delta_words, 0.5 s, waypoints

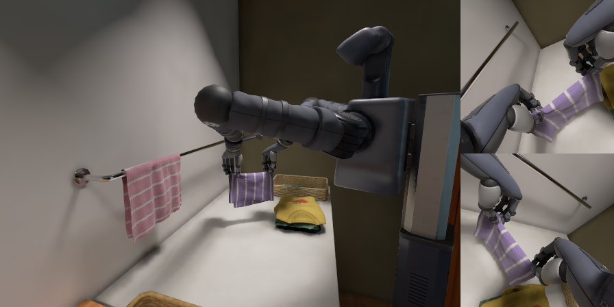R 166 264 1002, -5 100 -1, -60 -2 80, 0, tips 16 46 122, 21 58 126, 4 56 124, -13 52 121, -27 54 110. L 22 265 959, 5 100 2, 15 1 -99, 0, tips 17 -44 122, 21 -59 126, 4 -58 125, -13 -53 122, -28 -54 110. Base. Camera 492, 0 18 98, 100 3 0

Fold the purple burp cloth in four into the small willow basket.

R right 1t501513494i499488495m500497499r500500500l500501500 L left 1 tipaway 0t500487495i499513495m501503498r500499500l500500500 B500500323
